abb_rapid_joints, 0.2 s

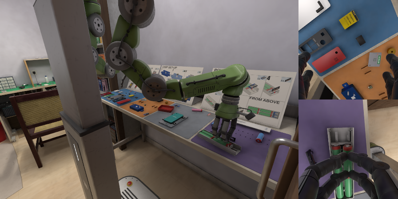R joints 49 -26 57 71 122 139 -94, 273 -457 47, -14 2 -99, -98 16 14, 0, tips 18 -7 147, 18 6 147, -18 7 147, -18 -6 147. L joints 24 -28 72 68 119 149 -121, 411 344 138, 0 0 -100, 81 -59 0, 126, tips 18 74 147, 18 -74 147, -18 -74 147, -18 74 147. Torso joints 811. Base. Camera -280 -604 409, 65 68 -34, 71 -70 -6
T_ROB_R: MoveAbsJ [49.3,-26.1,57.0,71.0,121.6,138.6,-94.1], vmax, fine, tool0;
T_ROB_R: g_MoveTo 0.0;
T_ROB_R: Set_thumb [18.5,-7.2,146.8];
T_ROB_R: Set_index [18.4,5.7,147.0];
T_ROB_R: Set_middle [-18.4,7.2,146.7];
T_ROB_R: Set_ring [-18.4,-5.8,146.7];
T_ROB_L: MoveAbsJ [24.0,-27.6,72.4,68.3,119.2,148.8,-120.8], vmax, fine, tool0;
T_ROB_L: g_MoveTo 126.1;
T_ROB_L: Set_thumb [18.4,74.0,146.6];
T_ROB_L: Set_index [18.4,-74.1,146.5];
T_ROB_L: Set_middle [-18.4,-74.1,146.5];
T_ROB_L: Set_ring [-18.4,74.1,146.5];
Set_torso [811.4];
Set_base [0.0,0.0,0.0];

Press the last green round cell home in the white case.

T_ROB_R: MoveAbsJ [49.3,-25.8,56.0,71.2,122.3,137.7,-93.4], vmax, fine, tool0;
T_ROB_R: g_MoveTo 0.4;
T_ROB_R: Set_thumb [18.5,-2.1,145.1];
T_ROB_R: Set_index [18.4,-1.7,144.5];
T_ROB_R: Set_middle [-18.4,1.5,144.0];
T_ROB_R: Set_ring [-18.4,0.9,144.0];
T_ROB_L: MoveAbsJ [24.0,-27.7,72.5,68.3,119.2,148.8,-120.9], vmax, fine, tool0;
Set_base [0.0,-0.1,0.0];
